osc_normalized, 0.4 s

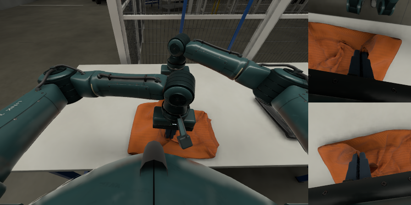R 523 -83 959, 1 1 -100, -8 -100 -1, 3. L 299 -54 960, 0 0 -100, 9 100 0, 3. Base. Head 0 48. Camera 108 -1 1337, 67 0 -74, 0 -100 0

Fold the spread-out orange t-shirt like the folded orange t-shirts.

[0.000, 0.000, 0.000, 0.000, 0.000, 0.000, 1.00, 0.000, 0.000, 0.000, 0.000, 0.000, 0.000, 1.00, -0.022, -0.295, -0.003, 0.000, 0.000]
